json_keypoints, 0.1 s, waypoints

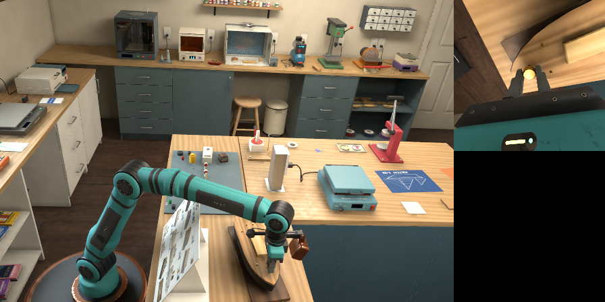R 784 -326 128, -1 0 -100, -1 100 0, 25. Base. Camera 536 -1240 1127, 6 86 -51, 100 -4 6
{"arm": {"points": [785.4, -326.2, 247.6, 784.7, -348.8, 127.6, 784.1, -303.9, 127.6]}, "base": [0.0, 0.0, 0.000]}

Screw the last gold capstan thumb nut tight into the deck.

{"arm": {"points": [786.2, -327.6, 245.5, 785.6, -346.0, 125.5, 785.1, -310.1, 125.4]}, "base": [0.0, 0.2, 0.000]}
